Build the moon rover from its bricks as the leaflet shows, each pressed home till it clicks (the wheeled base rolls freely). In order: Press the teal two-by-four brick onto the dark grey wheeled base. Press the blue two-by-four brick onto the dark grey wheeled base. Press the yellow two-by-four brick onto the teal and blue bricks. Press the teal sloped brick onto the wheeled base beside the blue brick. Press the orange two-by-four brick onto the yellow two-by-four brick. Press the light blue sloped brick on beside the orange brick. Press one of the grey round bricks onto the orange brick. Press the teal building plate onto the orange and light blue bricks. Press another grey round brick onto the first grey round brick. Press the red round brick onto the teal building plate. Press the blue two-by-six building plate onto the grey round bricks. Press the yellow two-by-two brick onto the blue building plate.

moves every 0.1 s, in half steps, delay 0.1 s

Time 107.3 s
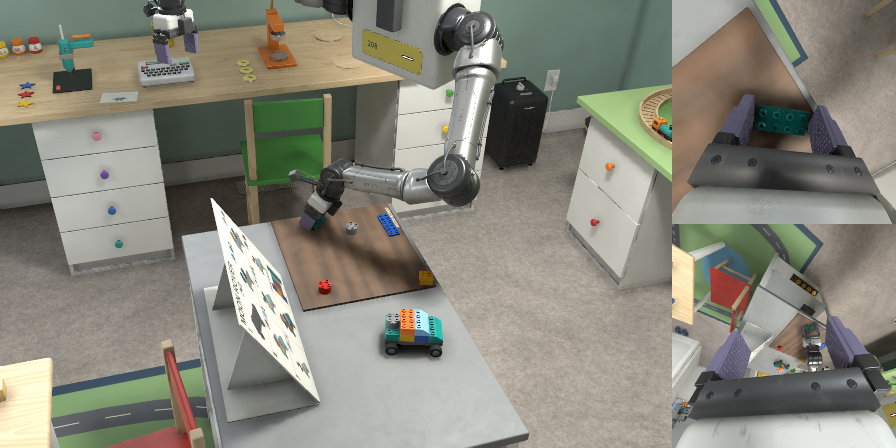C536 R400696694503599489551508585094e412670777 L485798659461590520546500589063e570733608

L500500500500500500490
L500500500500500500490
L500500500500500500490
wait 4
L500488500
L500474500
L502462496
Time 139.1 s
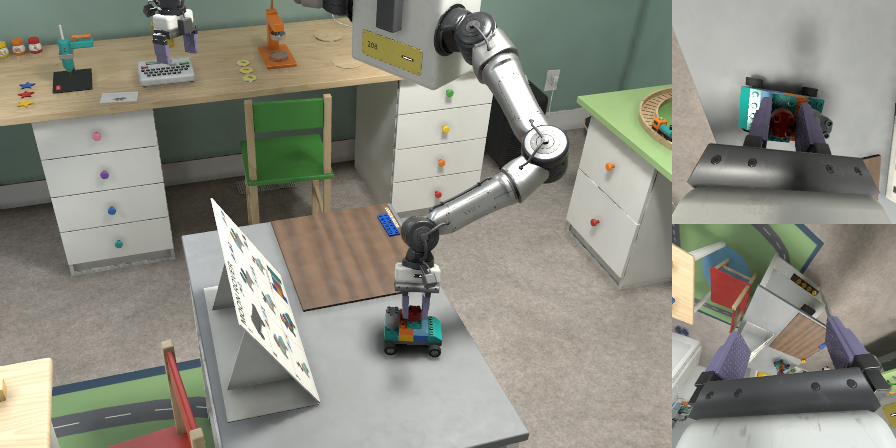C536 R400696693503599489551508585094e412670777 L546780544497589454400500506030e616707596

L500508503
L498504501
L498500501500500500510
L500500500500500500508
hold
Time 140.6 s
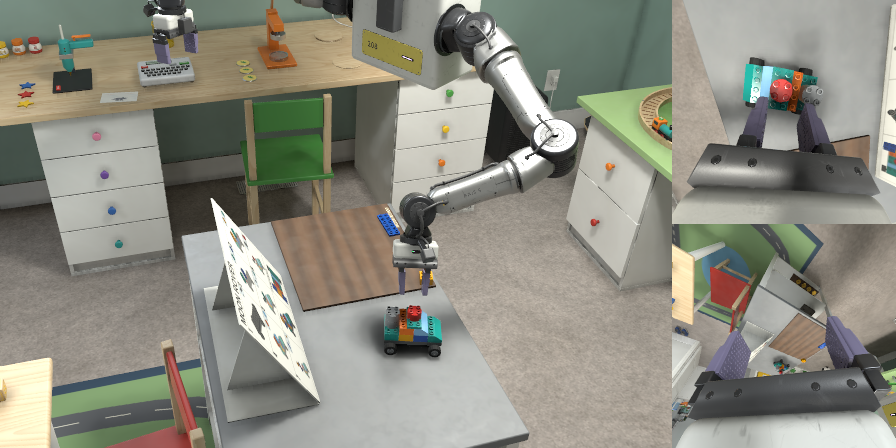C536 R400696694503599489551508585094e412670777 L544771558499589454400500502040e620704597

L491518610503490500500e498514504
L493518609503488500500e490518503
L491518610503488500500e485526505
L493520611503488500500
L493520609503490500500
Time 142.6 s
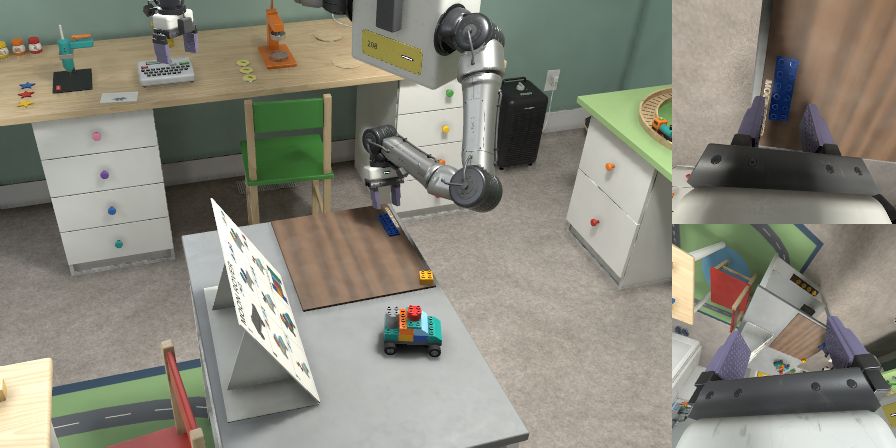C536 R400696694503599489551508585094e412670777 L537788661512592463405500469045e584744616

hold
L500500500
hold
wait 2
L502506493
L505512485
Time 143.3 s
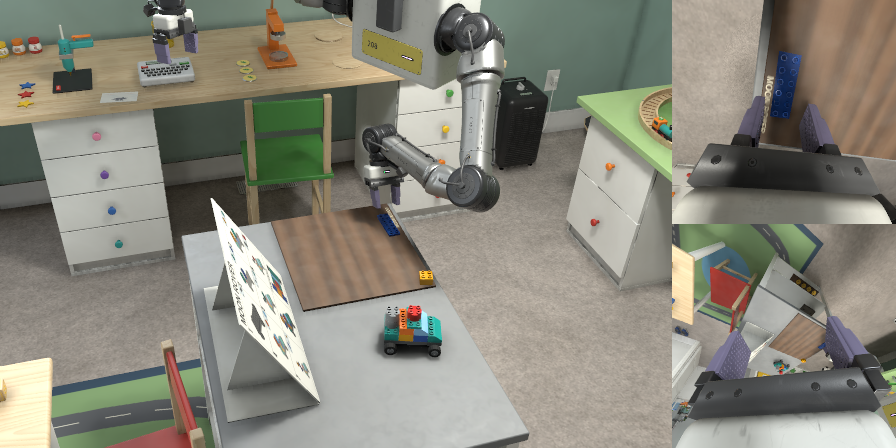C536 R400696694503599489551508585094e412670777 L537788660512592463405500469045e584743615

L509522474
L511530467
L511534467
L509534474
L504526486
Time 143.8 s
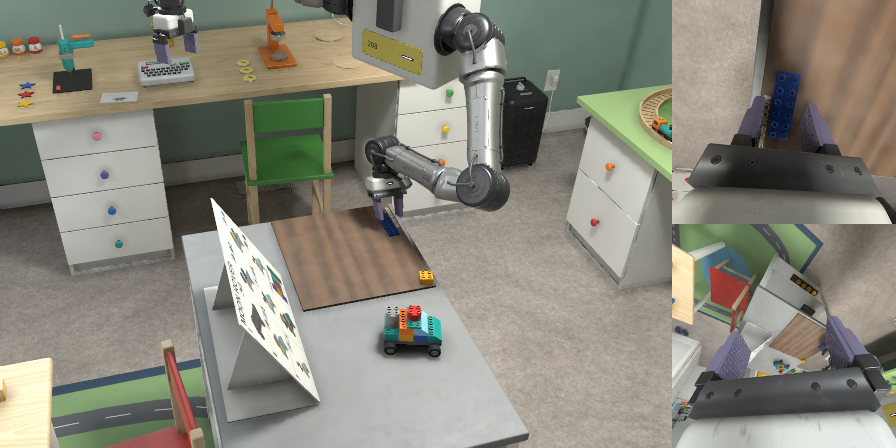C536 R400696694503599489551508585094e412670777 L539795653512592463405500469045e591741613

L502518496e499498498
L500510500
hold
hold
L500500500500500500460
L500500500500500500460
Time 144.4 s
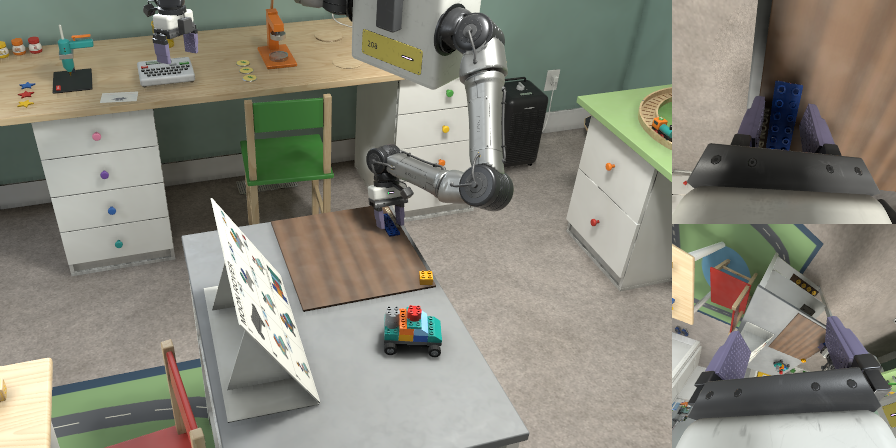C536 R400696694503599489551508585094e412670777 L540798652512592463405500469045e591741613

L500500500500500500460
hold
L500500500500500500461
hold
hold
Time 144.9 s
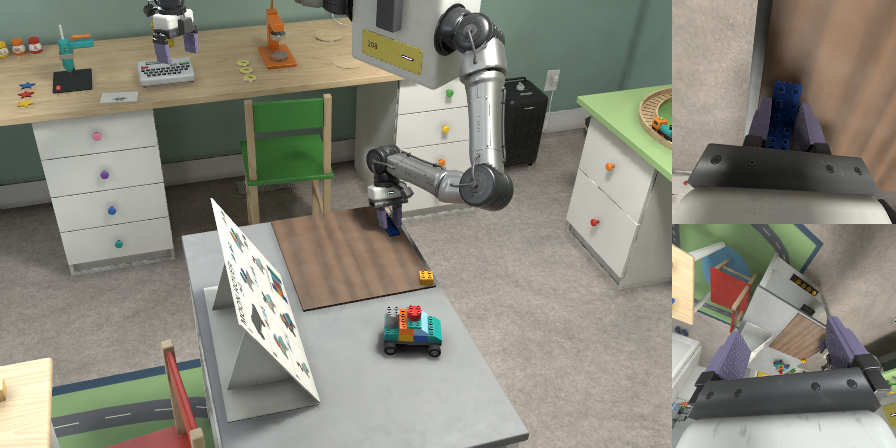C536 R400696694503599489551508585094e412670777 L540798652512592463405500469030e591741613

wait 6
L500488500
L500472500
L499458496
L498452486
L498452460500502500500
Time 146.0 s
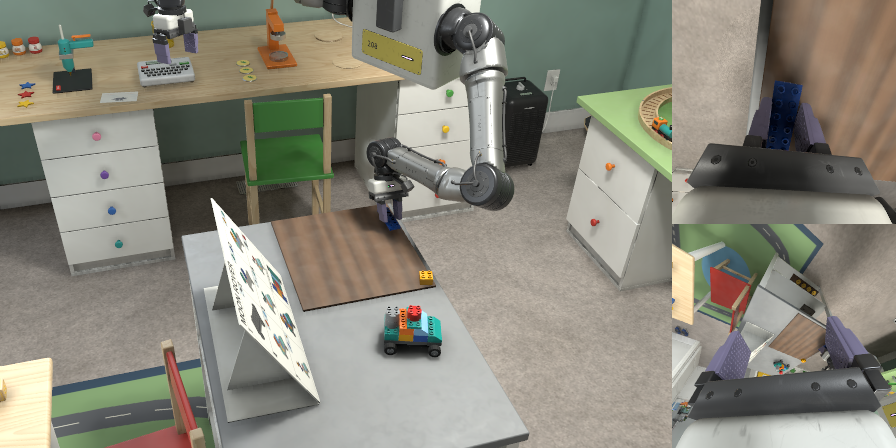C536 R400696694503599489551508585094e412670777 L539789650512592463405500470030e591738611

L498456433500504500500e520448459
L497466410499508498500e529436454
L492472399500510500500e539434459
L491478394500510500500e544436465
L494480395500512500500e541438471
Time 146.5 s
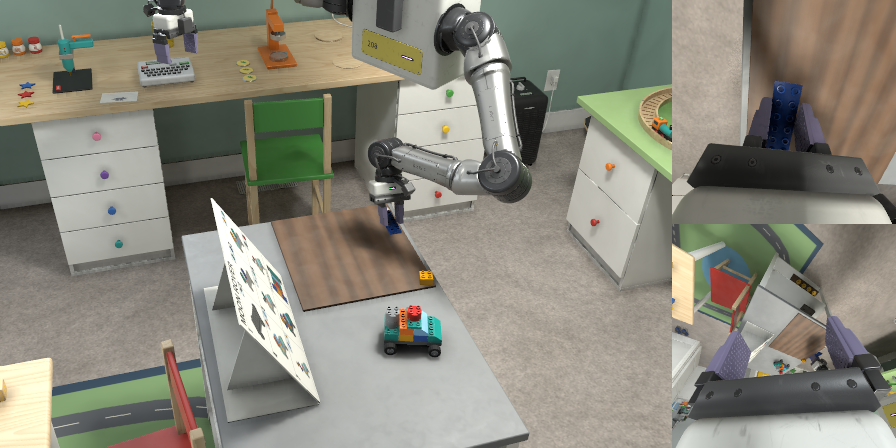C536 R400696694503599489551508585094e412670777 L538781625509592462403500477030e600722600

L494480395500512500500
L493478393500512500500
L493478393500510500500
L493478393498510501500
L493480393498512501500
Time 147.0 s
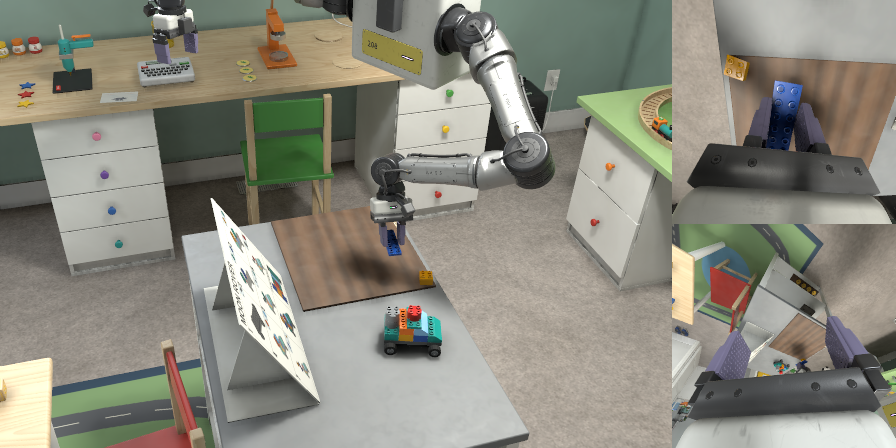C536 R400696694503599489551508585094e412670777 L536776599505592461401500487030e609709595

L493480393500512500500e515462490
L494478395500512500500e511464491
L494478395500510500500e505474493
L494480395500510500500e500480494
L493480396498512501500e495482494
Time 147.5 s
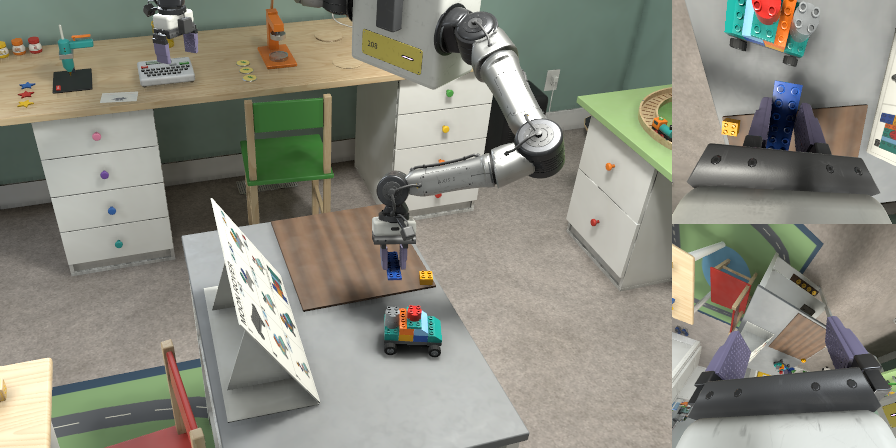C536 R400696694503599489551508585094e412670777 L535770570502592461400501497030e611701593

L493482393498512501500e489486493
L494488400500510500500e481492493
L495498423e476498494
L496506446
L498516470
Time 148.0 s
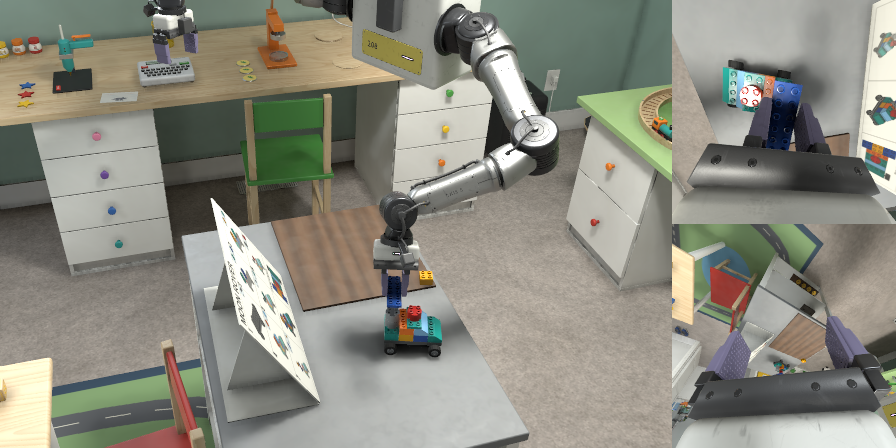C536 R400696694503599489551508585094e412670777 L534769545499592461400500504030e607699592

L499518490
L499516498
L500510500
hold
L500500500500502500500
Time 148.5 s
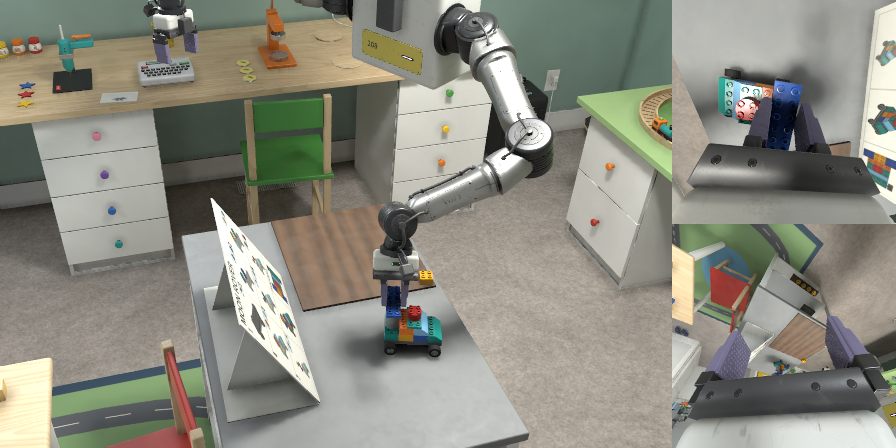C536 R400696694503599489551508585094e412670777 L534771545498592461400500504030e605701592

L500500500
hold
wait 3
L500504500
L498508501
L498510501
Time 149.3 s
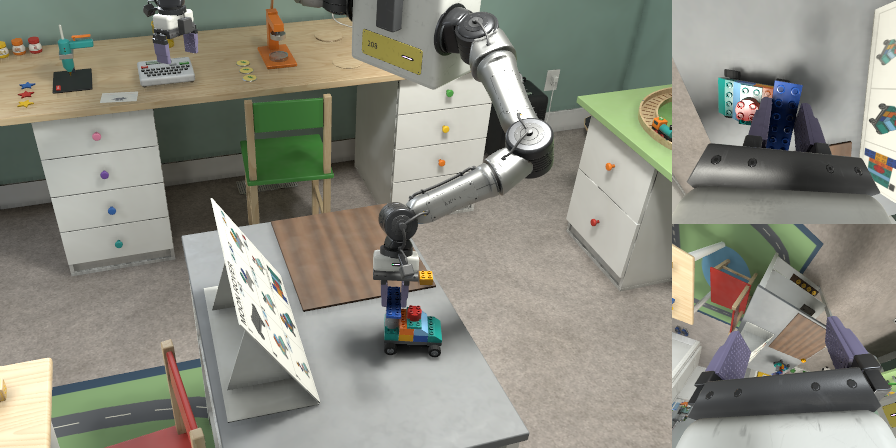C536 R400696694503599489551508585094e412670777 L533773545498592461400500505030e605701592

L498512501
L500514500
L501514502
L501512502
L500508500
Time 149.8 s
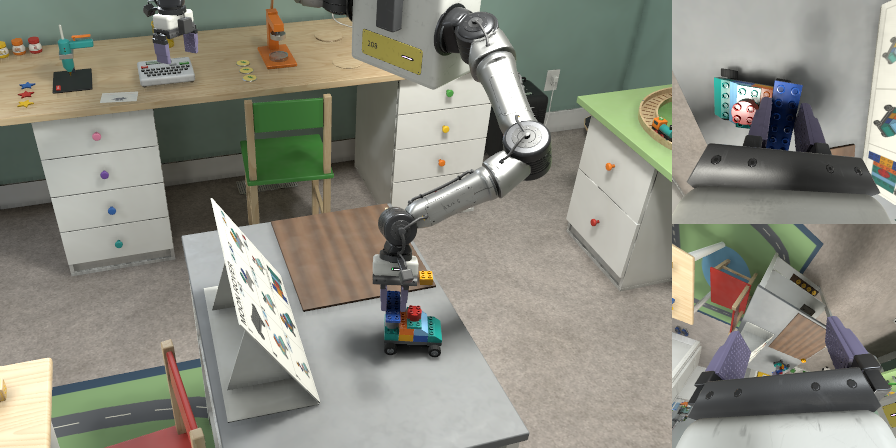C536 R400696694503599489551508585094e412670777 L534776545498592461400500505030e604703592

L499504498498500501500
L500504500
hold
L500502500
L500502500
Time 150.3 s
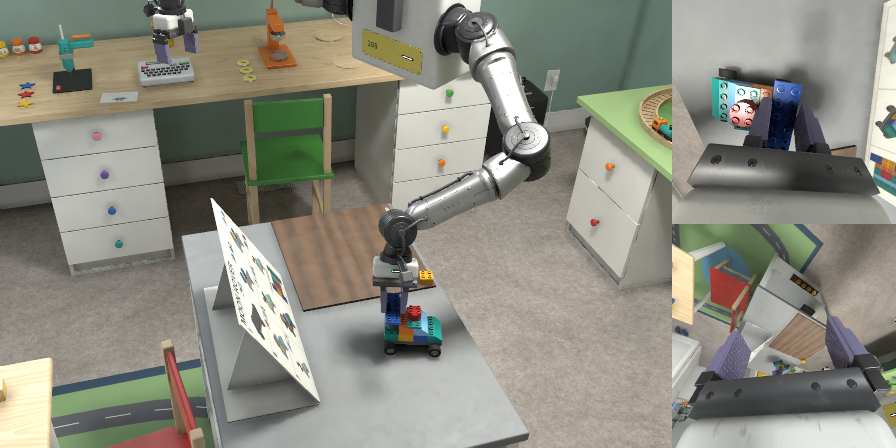C536 R400696694503599489551508585094e412670777 L534777545498592461400500505030e604703592

L500504500
L500504503
L501504504
L501504502
L502506499502500499500
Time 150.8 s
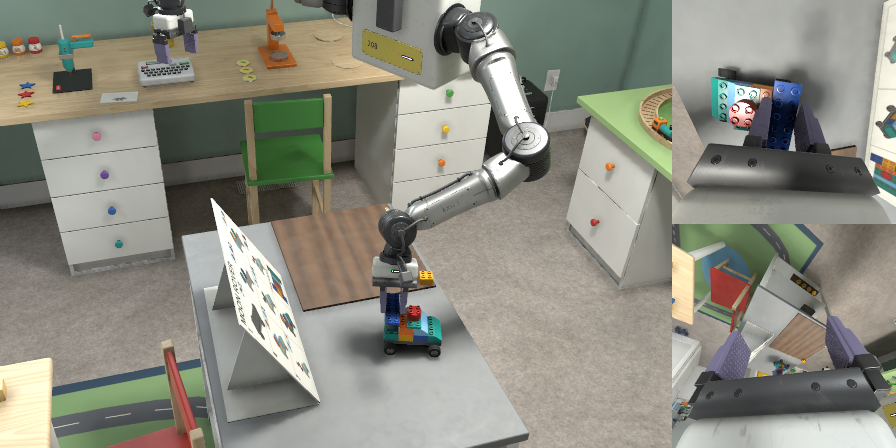C536 R400696694503599489551508585094e412670777 L534777545498592461400500505030e604704592

L502508499
L501512502
L503516503
L504522505
L505526506502500499500
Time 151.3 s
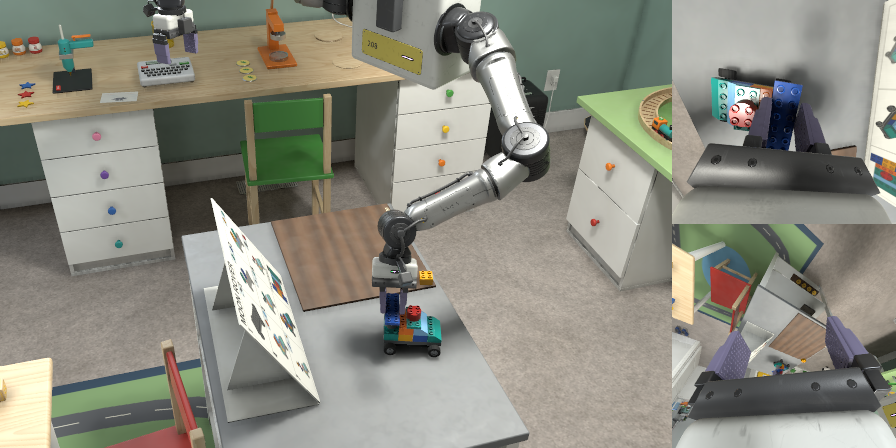C536 R400696693503599489551508585094e412670777 L533777545498592461400500505031e604704593

L506530508
hold
hold
hold
L505518506
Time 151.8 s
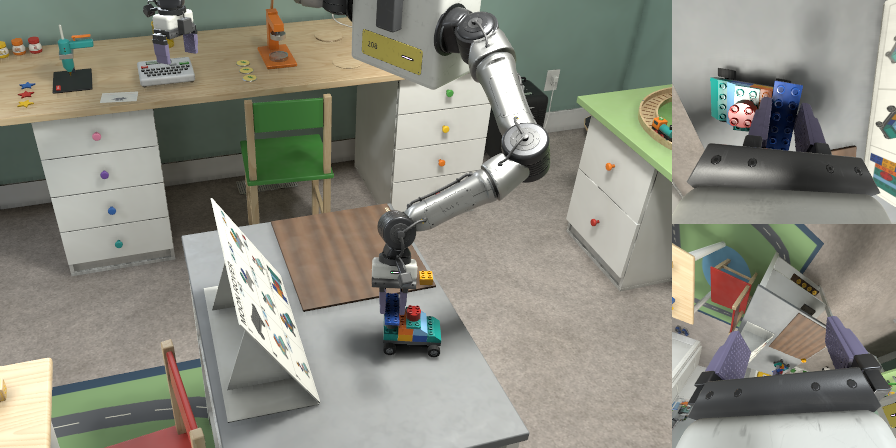C536 R400696693503599489551508585094e412670777 L533777545498592461400500505030e604704593

L503510503500500500500
L498504501
L498500501500500500510
L500500500500500500508
hold
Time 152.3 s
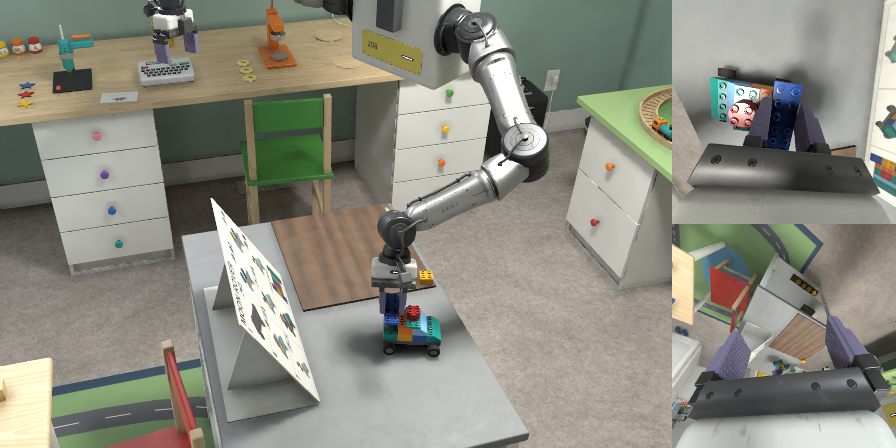C536 R400696694503599489551508585094e412670777 L533777545498592461400500505030e604704593

hold
hold
hold
L500498500
L500492500
L499486498
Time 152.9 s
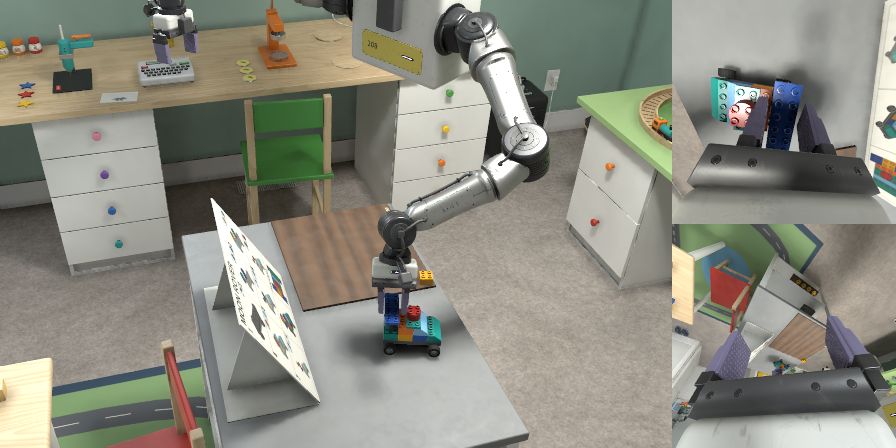C536 R400696694503599489551508585094e412670777 L533776545498592461400500505038e604704592

L499484498
L500484497
L500488497
L499494496
hold
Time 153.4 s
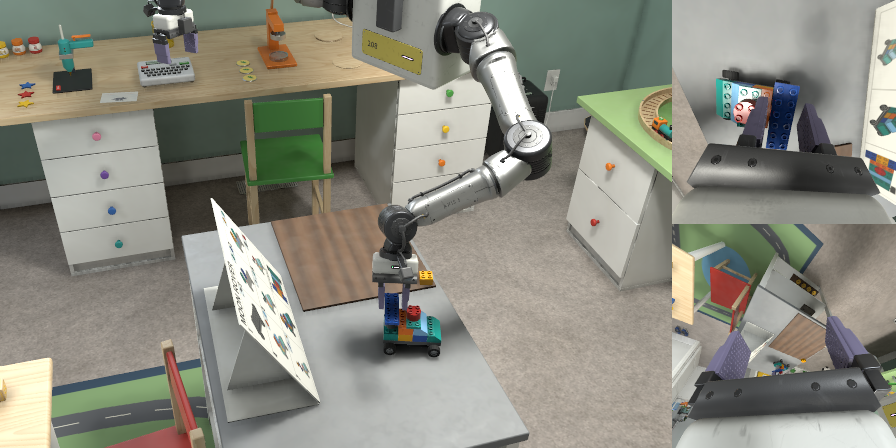C536 R400696694503599489551508585094e412670777 L533773544498592461400500505038e605702592

hold
L500500500500500500461
hold
hold
hold
hold
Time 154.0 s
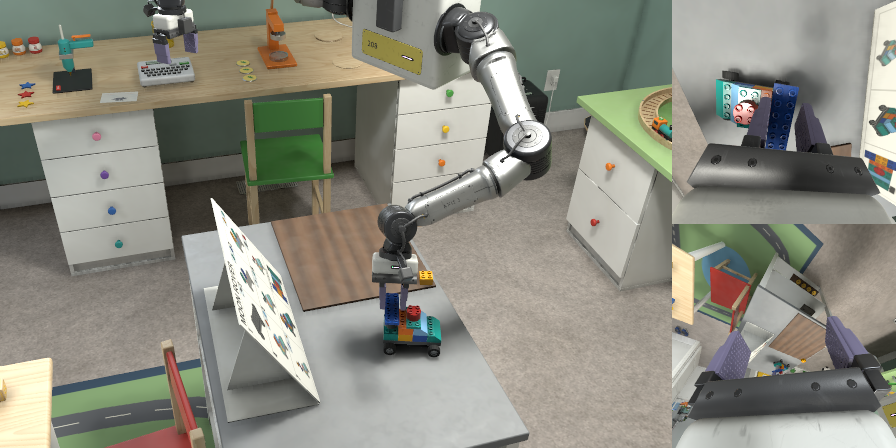C536 R400696694503599489551508585094e412670777 L533773544498592461400500505024e605702592

hold
hold
hold
L500502500
L500506500
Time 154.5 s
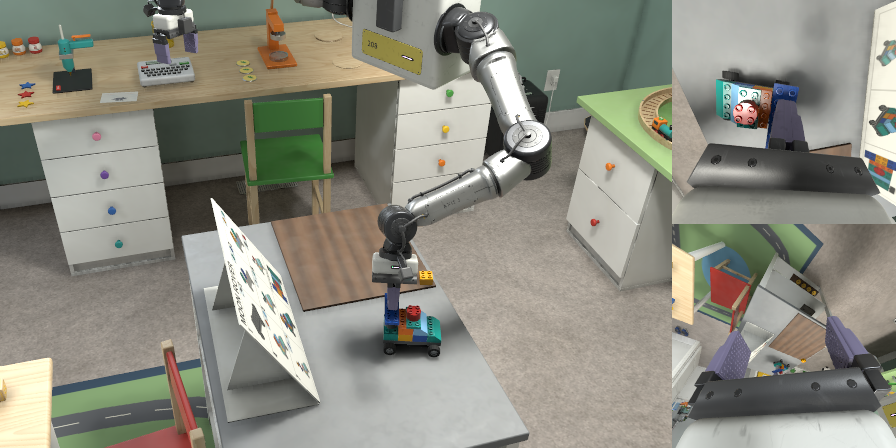C536 R400696694503599489551508585094e412670777 L533773544498592461400500505000e605702592

L501512502
L500518503e494500500
L500518503
L503516503
L507520505502500499500
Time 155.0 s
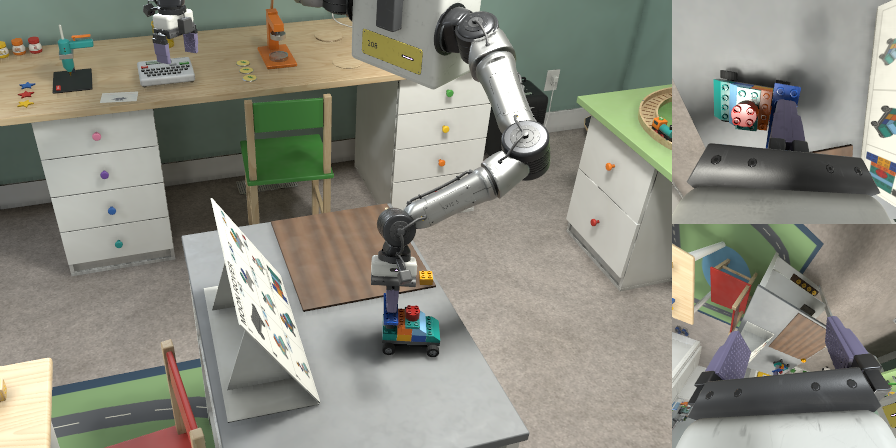C536 R400696693503599489551508585094e412670777 L533775544497592461400499505000e604702592

L507524505
L505528506
L506530508
L508534509
L508534509503500497500
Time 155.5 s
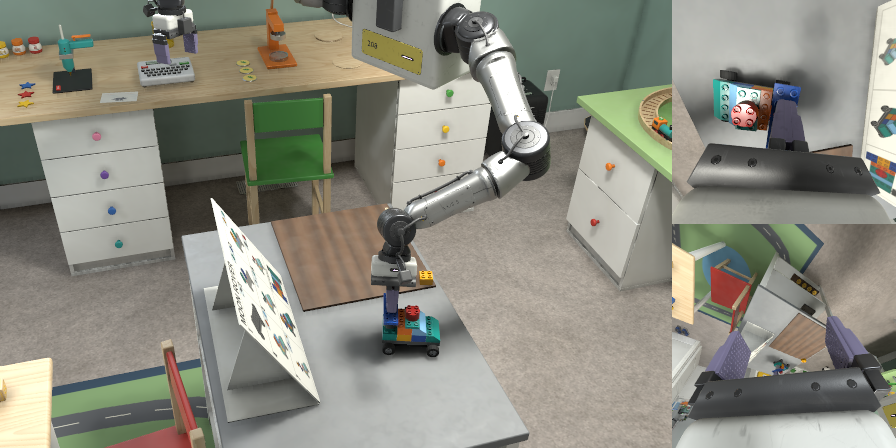C536 R400696693503599489551508585094e412670777 L533775544497592461400499505000e604703592

hold
L508534509
hold
hold
L509538511
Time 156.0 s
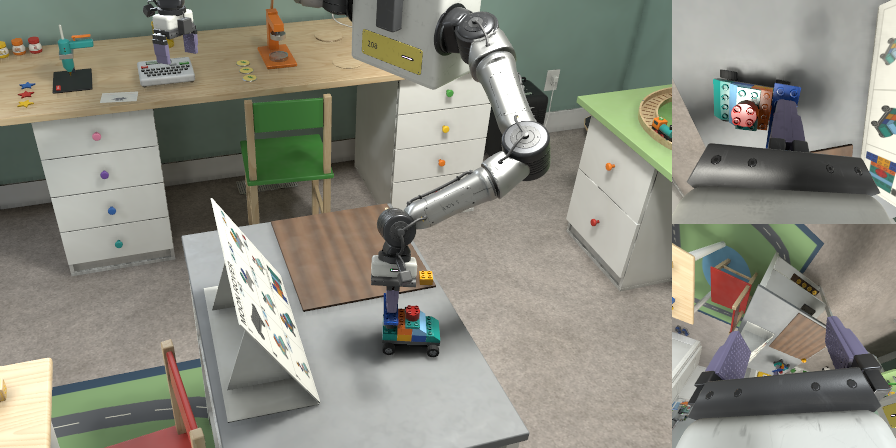C536 R400696693503599489551508585094e412670777 L533775544497592462400499505000e604703592

L510542512
hold
hold
hold
hold
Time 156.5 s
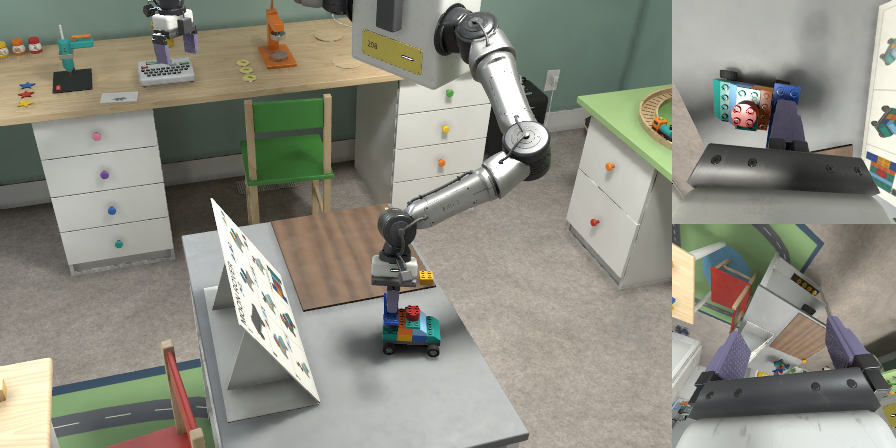C536 R400696693503599489551508585094e412670777 L533775544497592461400499505000e604703592

L510548515
L510552515
L511552517505500496500
hold
hold
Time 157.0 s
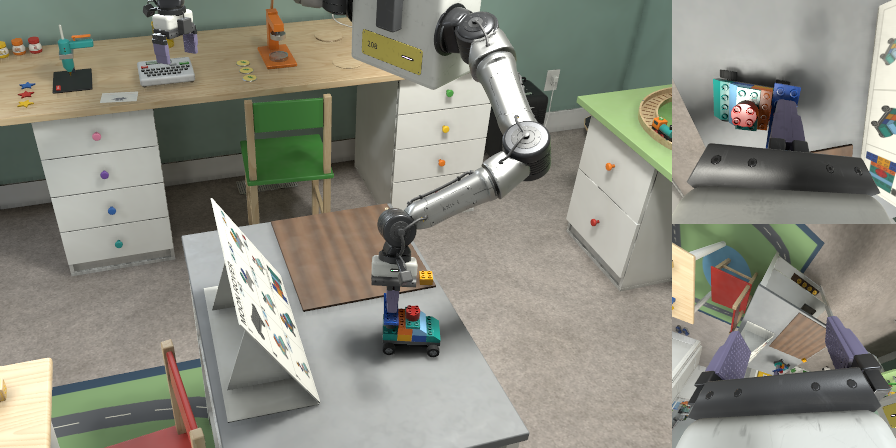C536 R400696693503599488551508585094e412670777 L533775544497592462400499505000e604703592

hold
L511556517
L513560518
hold
L514560520
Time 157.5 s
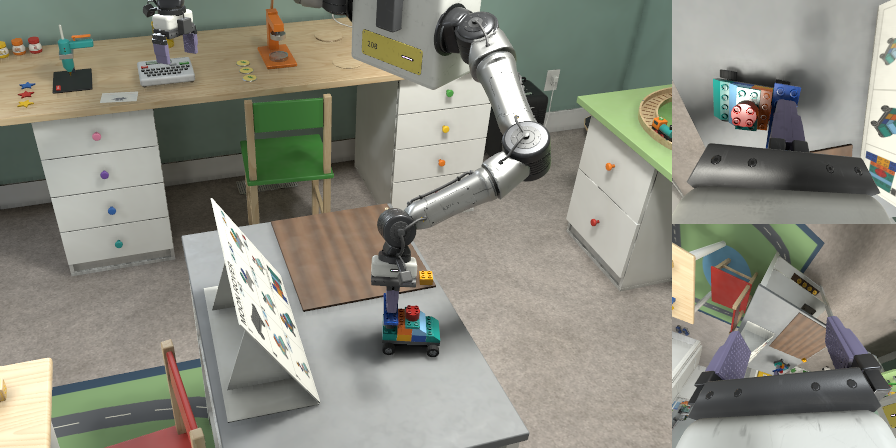C536 R400696693503599488551508585094e412670777 L533775544497592462400499505000e604703592

hold
hold
L513564521
L514566522
L502506512500500500510
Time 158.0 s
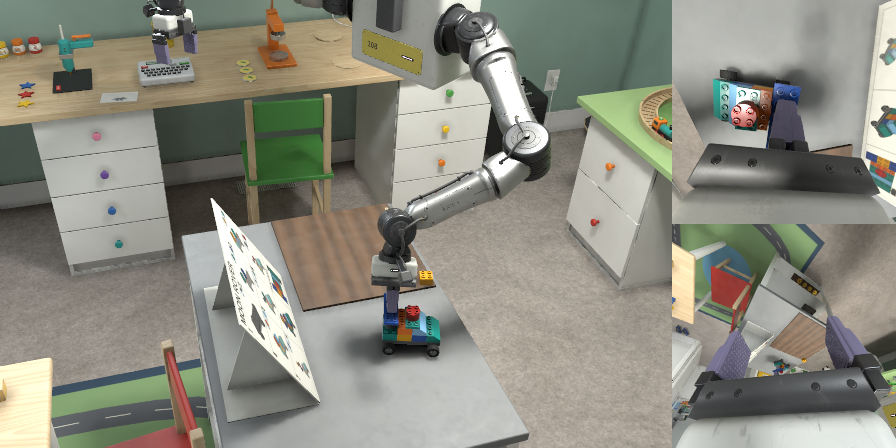C536 R399696692503599488551509585094e412670777 L533775544497592462400499505000e604703592

L502506512502500499505
hold
L499506498500500500500
R500502500
hold
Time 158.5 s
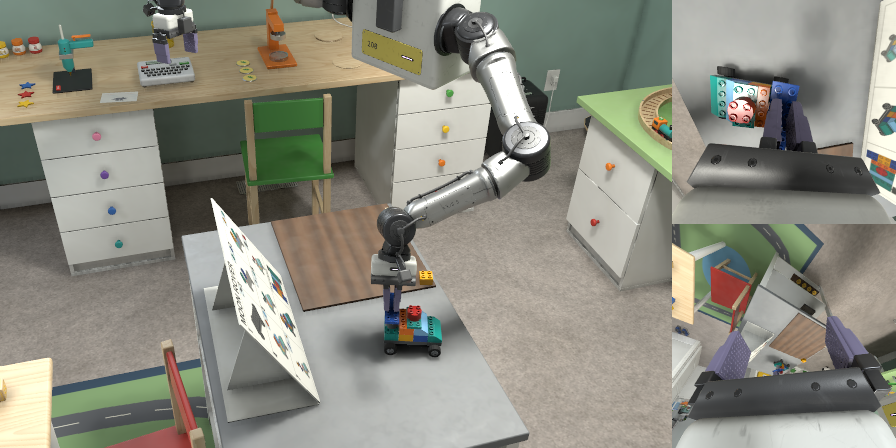C536 R400696694503599489551508585094e412670777 L533775545497592462400499505001e604703592

hold
hold
hold
L503502503
L503498503
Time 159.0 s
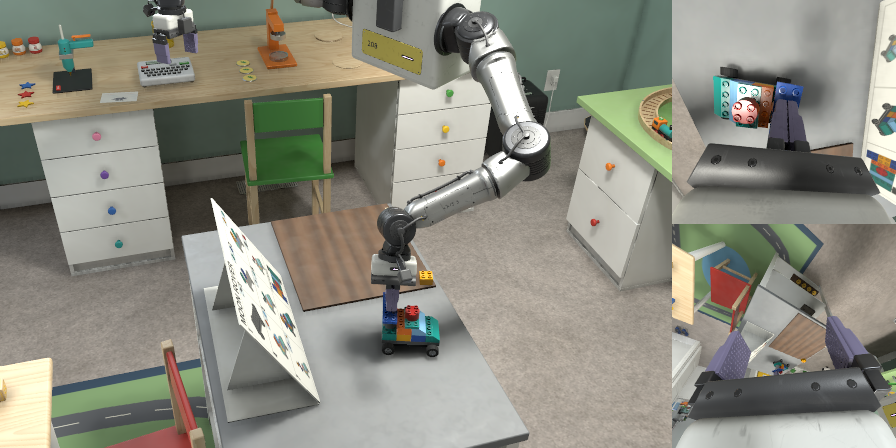C536 R400696694503599489551508585094e412670777 L533775545497592462400499505000e604703592

L500496503
L497494503500500500540
L496494501498500501540
L498498501498500501540
L500500500500500500540
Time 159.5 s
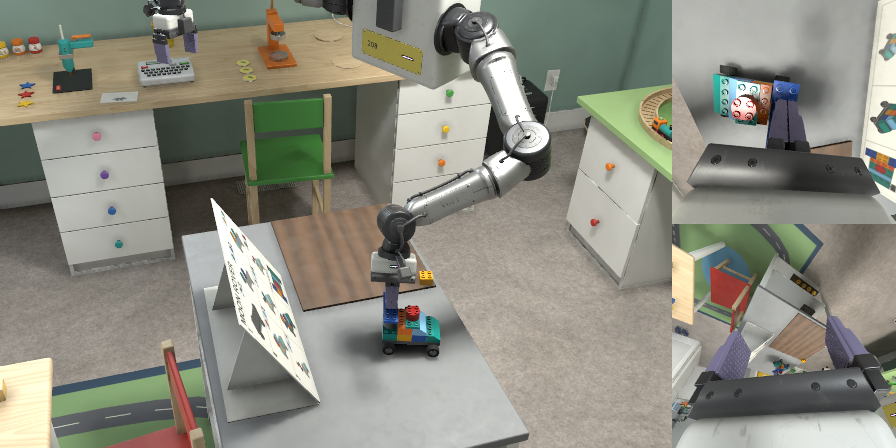C536 R400696694503599489551508585094e412670777 L532774546497592461400499505000e605703592

L500502500500500500540
L500500500500500500533
hold
hold
hold
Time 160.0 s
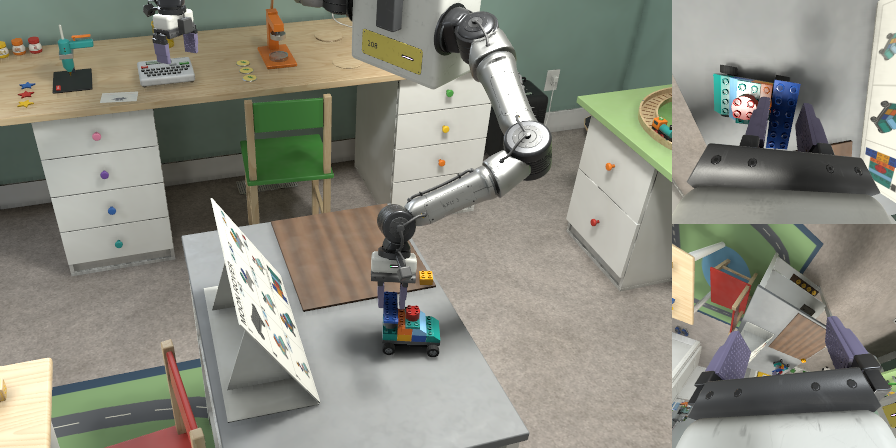C536 R400696694503599489551508585094e412670777 L533774546497592462400499505040e605703592

hold
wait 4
L500510500
L501516502500498500500
L501518502
L501514502500498500500
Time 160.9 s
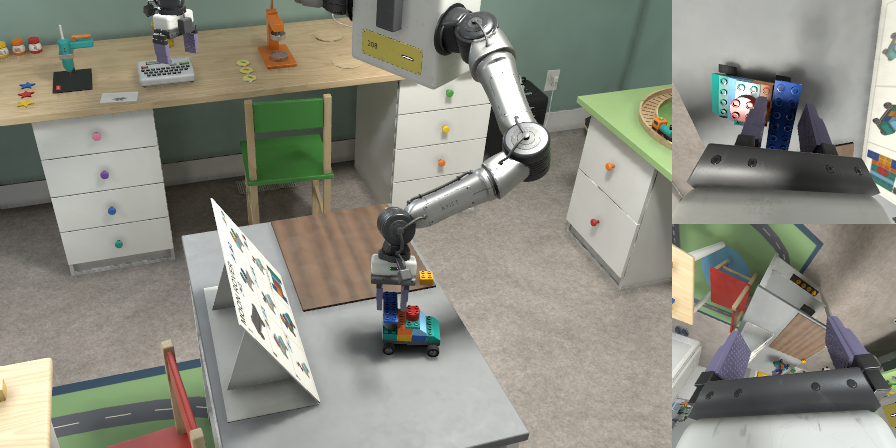C536 R400696694503599489551508585094e412670777 L533777546498592462400499504040e604704593

hold
hold
L502500499500500500460
hold
hold
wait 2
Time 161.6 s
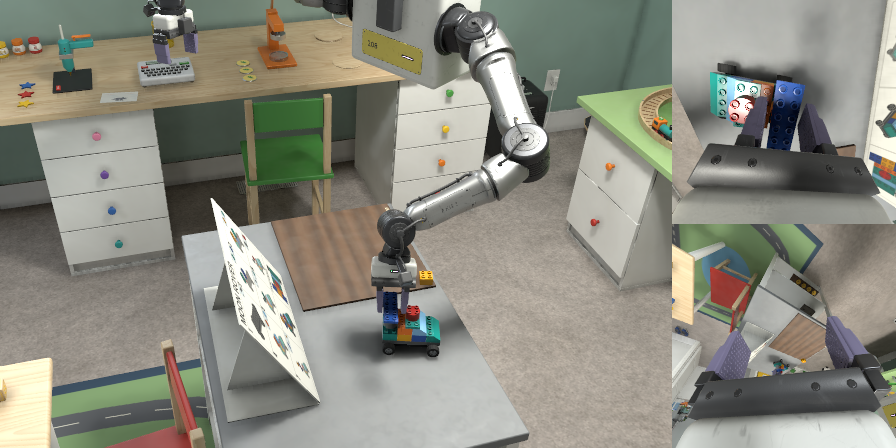C536 R400696694503599489551508585094e412670777 L533778546498592462400499503035e604704593

hold
hold
hold
hold
L500492500
L500484500499502498500
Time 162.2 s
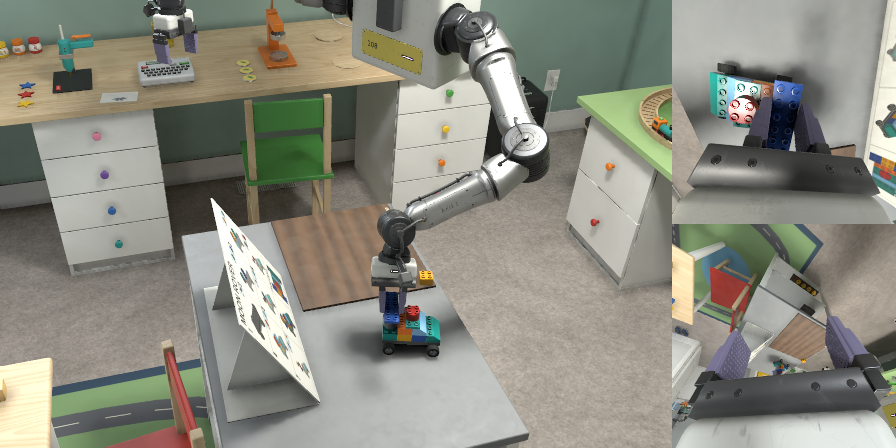C536 R400696694503599489551508585094e412670777 L533777546498592462400499503030e604704593

L499482496
L500484494500502500500
L500488494500502500500
L500494497
hold
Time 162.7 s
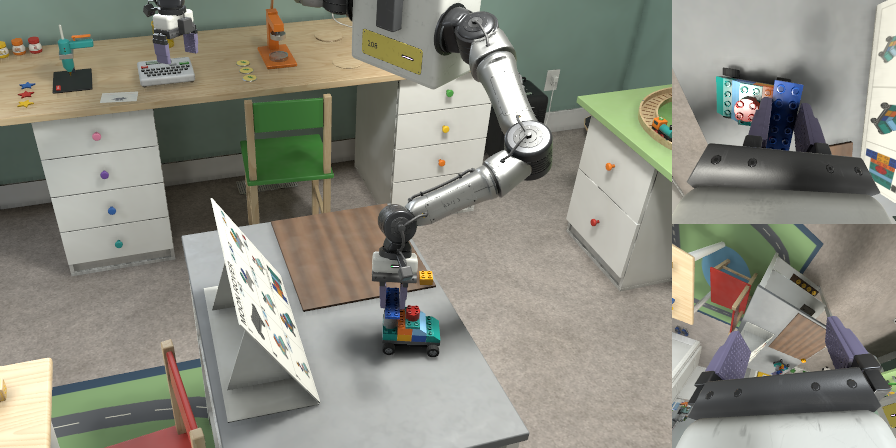C536 R400696694503599489551508585094e412670777 L533773545498592461400500505030e605703592

hold
hold
L500498500
hold
L500500500
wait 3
L499504498501500502500
L499508498
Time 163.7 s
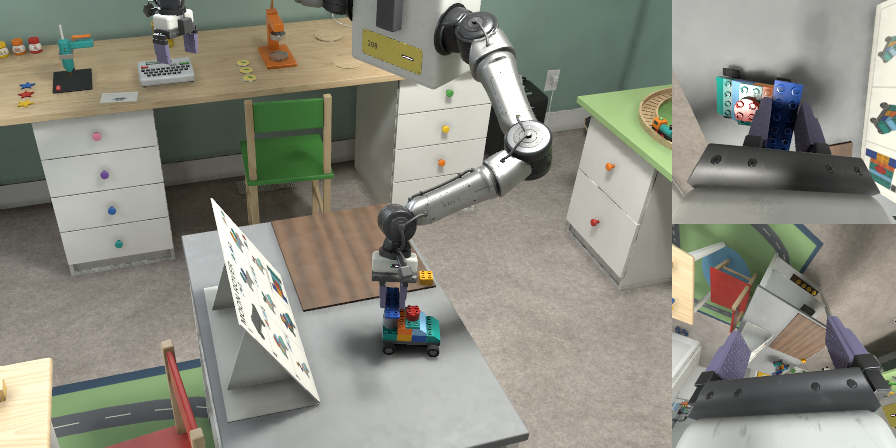C536 R400696694503599489551508585094e412670777 L533773545498592461400500505030e605703592

L499512498503500500500
L500514500
L500512500
L500508500
L500506500
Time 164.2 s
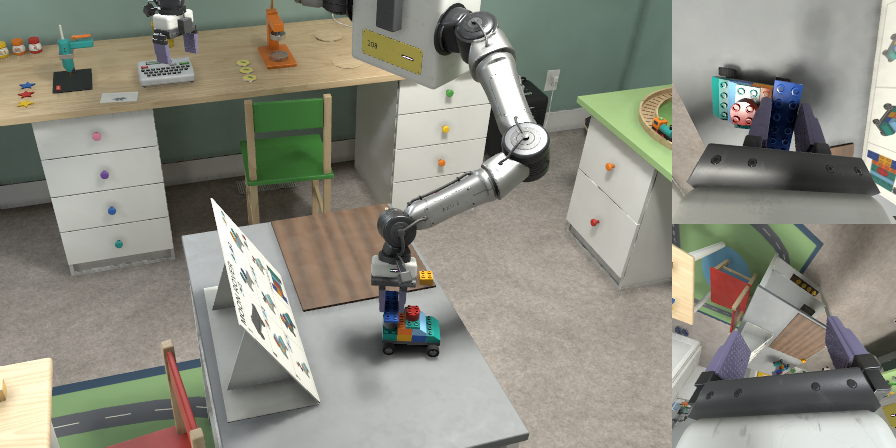C536 R400696694503599489551508585094e412670777 L533777545497593463400499505030e604704593

hold
hold
L500500500
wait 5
L500500500498502501500
hold
L502502499
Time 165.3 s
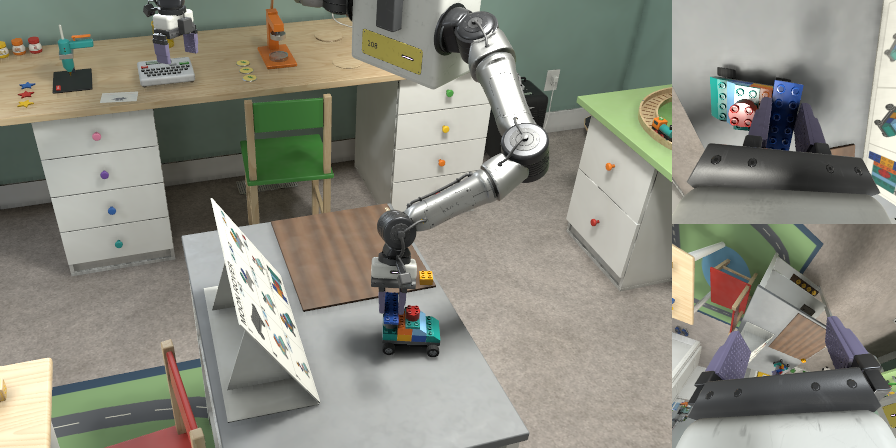C536 R400696694503599489551508585094e412670777 L533777545496592462400499506030e604704593

L502502499
L501504502
hold
L500504503
L500502503
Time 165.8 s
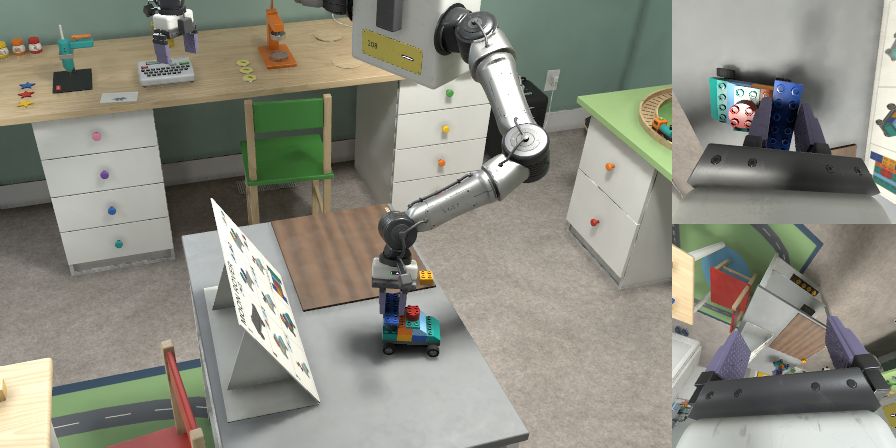C536 R400696694503599489551508585094e412670777 L533778545496592462400499506030e604705593

L500502500
L502504499502500499500
L502506499
L500510500
L501514502e497498500
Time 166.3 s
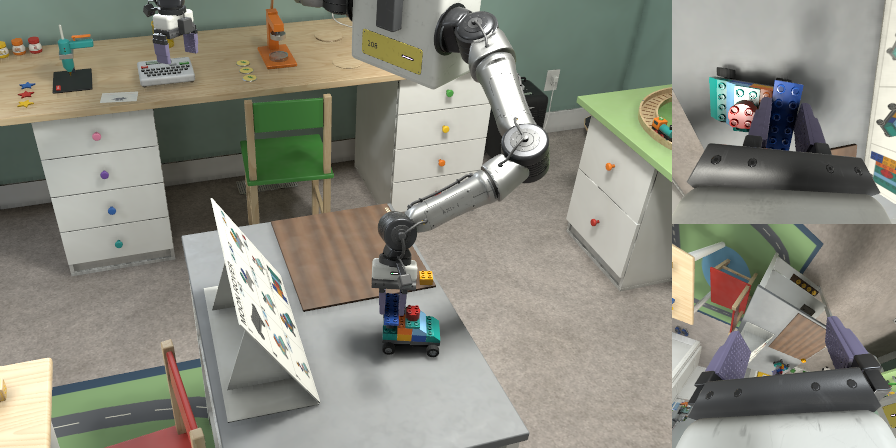C536 R400696694503599489551508585094e412670777 L533778545497593463400499506030e604705593

L503518503
L504520505
L505524506502500499500
hold
hold
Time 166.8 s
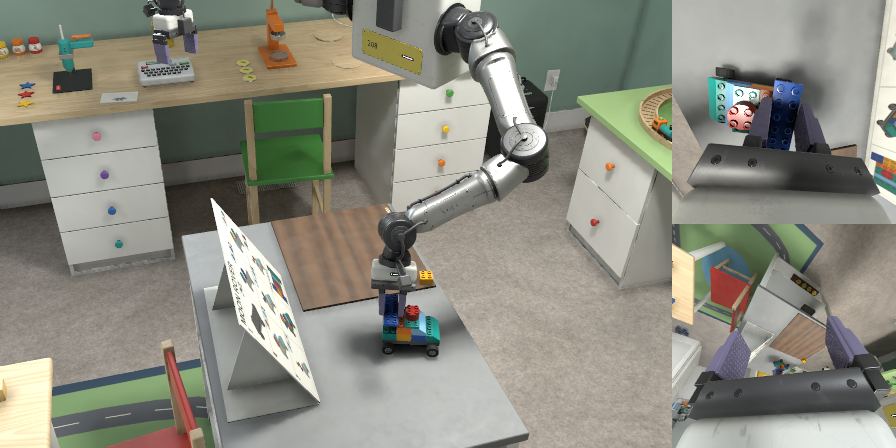C536 R400696693503599489551508585094e412670777 L533779545496593463400499506031e604704593

hold
L504514505
L503508503500500500500
L500504500
L500502500500500500510
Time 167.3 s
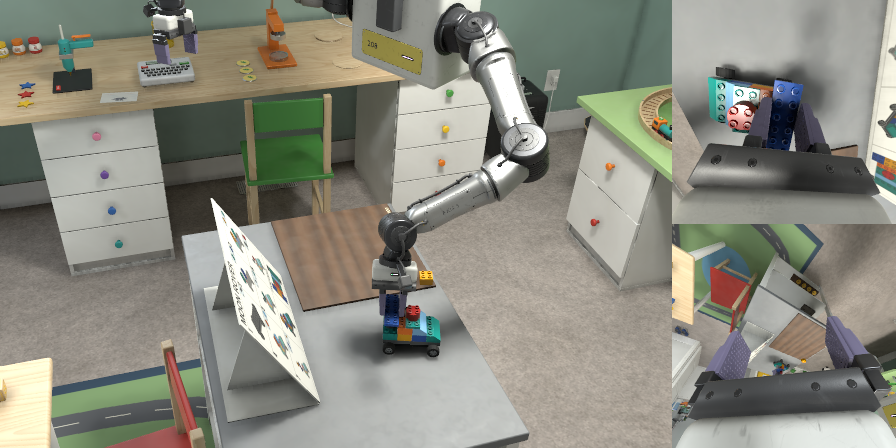C536 R400696694503599489551508585094e412670777 L533779545497593462400499506031e604704593

L500500500500500500508
hold
hold
L499498498
L499486498
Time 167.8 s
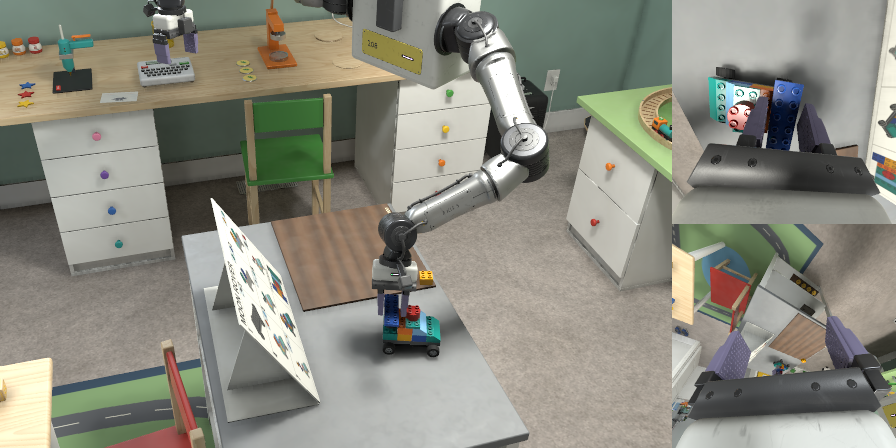C536 R400696694503599489551508585094e412670777 L533779545497593463400499506039e604704593

L500474500
L502466506
L506464513
L514474532
L525492555498500501507
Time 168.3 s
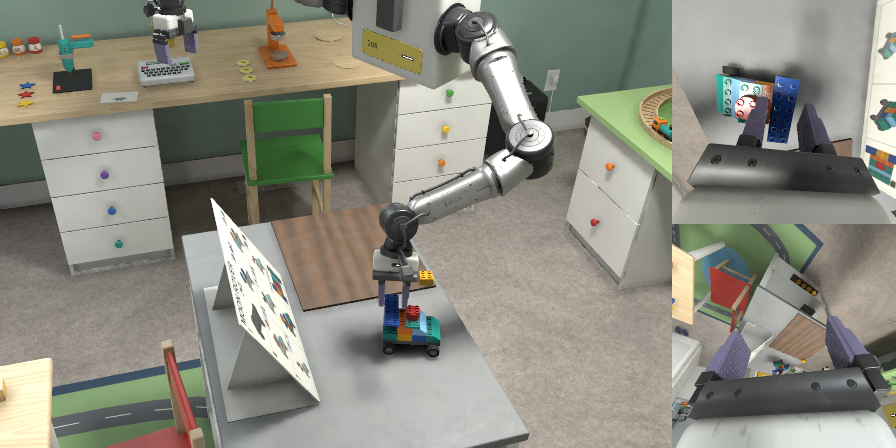C536 R400696694503599489551508585094e412670777 L534771549496593462400499506039e608701593

L535512578
L541524591499498498500e544498512
L544530594499496498500e540500513
L544532594497496500500e539504514
L544534594497498500500
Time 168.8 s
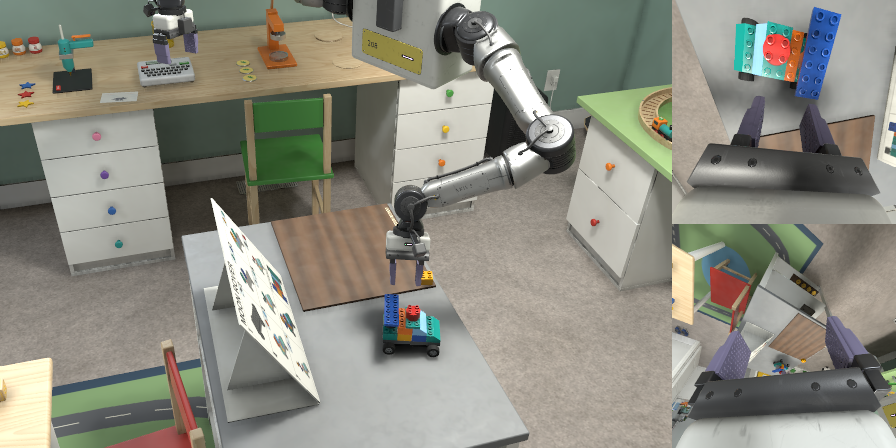C536 R400696694503599489551508585094e412670777 L544775569497592460400499504046e621701596

L542534596497498500500
L542532593
L541530591499498498500
L535526578499498498500
L526522562
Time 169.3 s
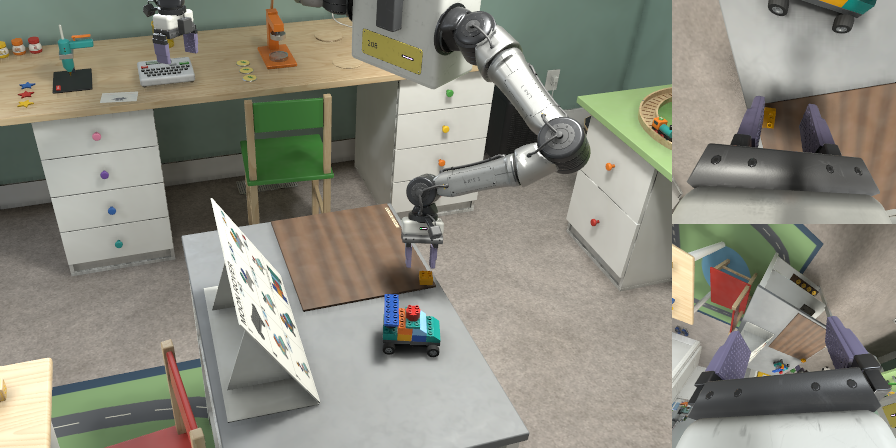C536 R400696694503599489551508585094e412670777 L556784597498591458400499502046e627705600

L519516541
L512510526
L507504515
L503502510e496498498
hold
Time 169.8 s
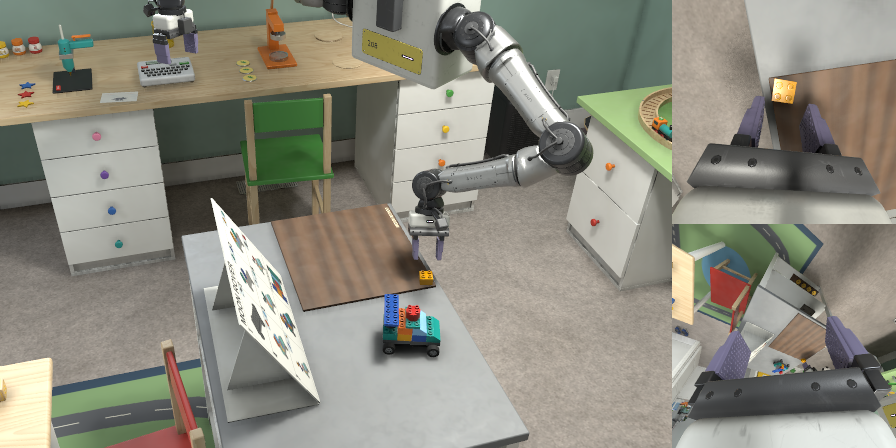C536 R400696694503599489551508585094e412670777 L559787604499591458400500502046e628706602

hold
hold
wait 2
L499506493
L500512484
L499520472
